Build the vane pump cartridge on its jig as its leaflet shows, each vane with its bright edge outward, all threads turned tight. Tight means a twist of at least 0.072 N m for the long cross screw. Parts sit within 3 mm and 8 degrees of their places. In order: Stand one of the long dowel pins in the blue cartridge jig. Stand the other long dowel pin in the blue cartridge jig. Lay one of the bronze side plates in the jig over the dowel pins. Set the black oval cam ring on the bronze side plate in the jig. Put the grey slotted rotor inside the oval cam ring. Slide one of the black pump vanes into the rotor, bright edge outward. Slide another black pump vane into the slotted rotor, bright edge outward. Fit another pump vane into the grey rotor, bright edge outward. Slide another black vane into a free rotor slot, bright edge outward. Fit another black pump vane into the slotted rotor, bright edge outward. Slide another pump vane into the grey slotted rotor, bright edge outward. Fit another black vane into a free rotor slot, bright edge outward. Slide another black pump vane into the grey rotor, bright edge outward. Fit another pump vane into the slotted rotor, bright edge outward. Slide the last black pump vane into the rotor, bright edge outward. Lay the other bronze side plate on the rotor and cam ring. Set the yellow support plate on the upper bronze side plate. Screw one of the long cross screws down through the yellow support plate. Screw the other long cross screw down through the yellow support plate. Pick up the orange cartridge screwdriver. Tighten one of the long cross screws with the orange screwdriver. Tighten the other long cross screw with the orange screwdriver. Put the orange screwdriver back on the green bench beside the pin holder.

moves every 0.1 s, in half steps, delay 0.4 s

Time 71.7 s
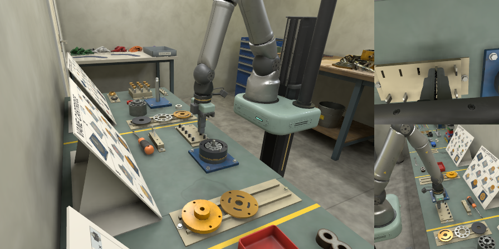C525 R514603461500600500541500409002e546462487

R535486406500522500500
R539496401500522500500
R535500409500520500500
R529502422500518500500
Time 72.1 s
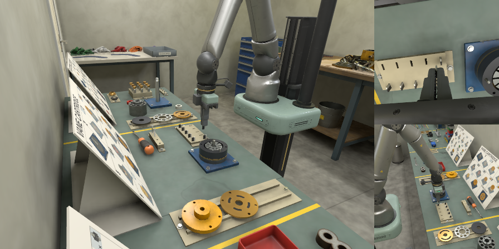C525 R518592452500600500534500406002e555459486

R521504441498514499500e499514472
R515508464498510499500
R505506484
R502504494
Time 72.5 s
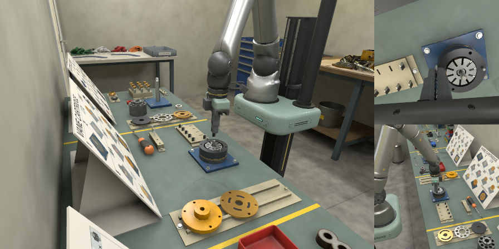C525 R525591431500600501518501402002e558462475

hold
hold
R500502500
R500506500
